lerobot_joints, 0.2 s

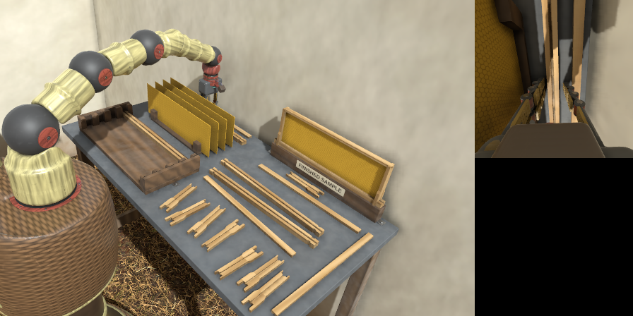R joints -12 67 10 38 0 64 -71, 846 173 24, 0 0 -100, 99 -12 0, 41. Torso joints 268. Base. Camera -273 -904 895, 64 51 -58, 66 -74 8
{"j1.pos": -11.9, "j2.pos": 67.1, "j3.pos": 9.8, "j4.pos": 38.2, "j5.pos": 0.0, "j6.pos": 64.4, "j7.pos": -71.4, "grip.pos": 31, "t1.pos": 267.8, "forward.pos": 0.0, "left.pos": 0.0, "turn_left.pos": 0.0}

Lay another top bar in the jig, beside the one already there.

{"j1.pos": -12.0, "j2.pos": 67.0, "j3.pos": 9.9, "j4.pos": 38.4, "j5.pos": -0.1, "j6.pos": 64.3, "j7.pos": -70.8, "grip.pos": 10, "t1.pos": 267.8, "forward.pos": 0.1, "left.pos": 0.0, "turn_left.pos": 0.0}
